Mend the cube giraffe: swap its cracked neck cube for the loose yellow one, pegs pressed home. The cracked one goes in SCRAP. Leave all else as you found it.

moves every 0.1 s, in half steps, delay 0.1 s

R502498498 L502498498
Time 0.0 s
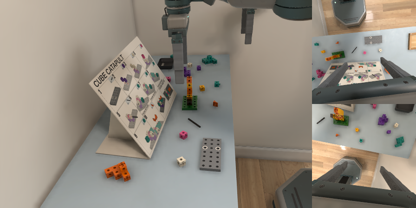C530 R587590531500600500515500599128e641547591 L513580438500600500485500401128e561513367

B503502505
B510507516
B519515531
B527522546
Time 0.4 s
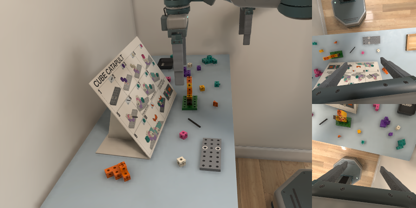C530 R582590527500600499512501599128e636547589 L512579432500600499488499401128e560513364

B533528558
B538532566
B540534570
B540533570
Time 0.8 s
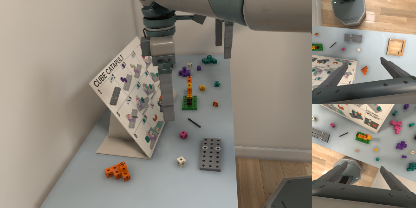C530 R552590495500600500494500600128e599547568 L500581389501600500506500400128e561513335

B537531566
B532527558
B526522546
B518515532
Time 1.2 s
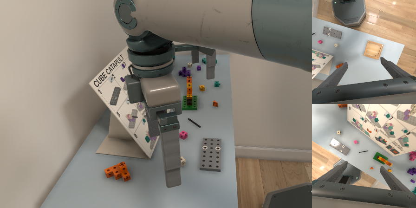C530 R530590458500600500476500597128e560547538 L498580344500600500524500403128e569512300

B509507516
hold
hold
hold
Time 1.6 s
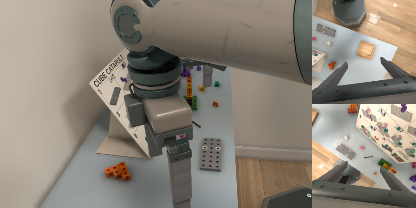C530 R526590448500600501472500596128e549547527 L499580333500600501528501404128e572513290

hold
hold
hold
L504498500
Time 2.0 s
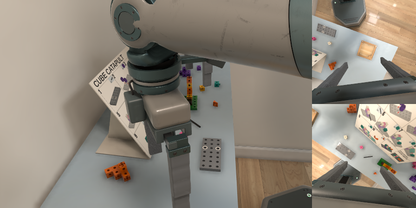C530 R526590449500600500472500596128e550547527 L499580335500600500528500404128e572513291

hold
hold
R502498502
hold
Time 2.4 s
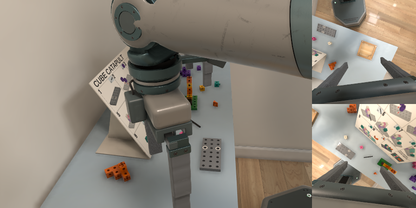C530 R526590449500600500472500596128e549547527 L499580335500600500528500404128e572513291

hold
Le494490503
Le494474499
Le492460497
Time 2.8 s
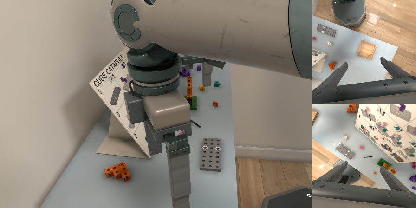C530 R526590449500600500472500596128e550547527 L499580335500600500528500404128e572512291

Le490450497
Le490450499
R500500504500502500460 L505500506502498500460e488460503
R496504515500510500460e498480518 L510504521504492496460e485482514
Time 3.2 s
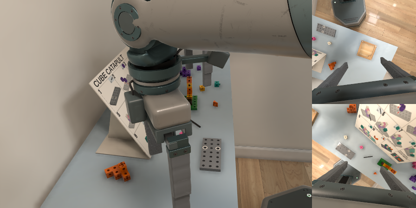C530 R526590449500600500472500596128e550547527 L499580335500600500528500404128e571504289

R490514535500524500460e503460544 L520512548505484491460
R478524567500544500460e516442571 L529522581508474485460
R469534594500560500462e535448580 L539532610512466479460
R464540609500568500500 L545538628513460474460
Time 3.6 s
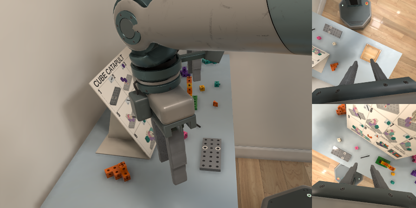C530 R523593457500600500490500599042e551541534 L502583344506600504539501408038e568503292

R466540609500572502500 L547538631515458474463
R470536604500574502500 L548538633517456476500
R476528591500576502500 L547538631520456478500
R490514572500574500500 L546538634522456477500
